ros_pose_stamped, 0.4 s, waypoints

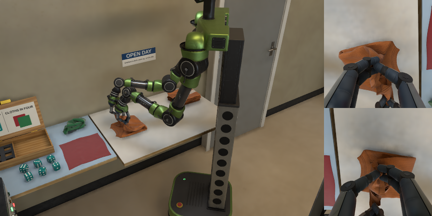R 650 -43 905, -7 -6 -100, -55 -83 9, 0, tips 0 -4 140, 12 7 144, -12 9 144. L 565 47 903, -7 -7 -100, 92 39 -9, 0, tips 0 -1 139, 12 -5 145, -12 -2 143. Base. Camera -18 1555 1981, 18 -84 -52, -98 -20 -1
right_pose: {position: {x: 0.6497, y: -0.0427, z: 0.9046}, orientation: {x: 0.957, y: -0.287, z: -0.025, w: 0.040}}
right_gripper: {position: 0.0000}
right_thumb: {thumb_x: 0.0000, thumb_y: -0.0041, thumb_z: 0.1404}
right_index: {index_x: 0.0115, index_y: 0.0073, index_z: 0.1440}
right_middle: {middle_x: -0.0115, middle_y: 0.0089, middle_z: 0.1443}
left_pose: {position: {x: 0.5654, y: 0.0473, z: 0.9034}, orientation: {x: -0.551, y: -0.833, z: 0.048, w: 0.012}}
left_gripper: {position: 0.0000}
left_thumb: {thumb_x: 0.0000, thumb_y: -0.0012, thumb_z: 0.1394}
left_index: {index_x: 0.0115, index_y: -0.0049, index_z: 0.1446}
left_middle: {middle_x: -0.0115, middle_y: -0.0016, middle_z: 0.1430}
base: {forward: 0.0000, left: 0.0000, turn_left: 0.000}

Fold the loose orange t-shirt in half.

right_pose: {position: {x: 0.6432, y: -0.0509, z: 0.9083}, orientation: {x: 0.957, y: -0.288, z: -0.021, w: 0.034}}
right_thumb: {thumb_x: 0.0000, thumb_y: 0.0149, thumb_z: 0.1290}
right_index: {index_x: 0.0115, index_y: -0.0104, index_z: 0.1349}
right_middle: {middle_x: -0.0115, middle_y: -0.0098, middle_z: 0.1349}
left_pose: {position: {x: 0.5590, y: 0.0393, z: 0.9079}, orientation: {x: -0.552, y: -0.833, z: 0.041, w: 0.010}}
left_thumb: {thumb_x: 0.0000, thumb_y: -0.0178, thumb_z: 0.1287}
left_index: {index_x: 0.0115, index_y: 0.0131, index_z: 0.1349}
left_middle: {middle_x: -0.0115, middle_y: 0.0142, middle_z: 0.1341}
base: {forward: -0.0024, left: -0.0022, turn_left: -0.001}
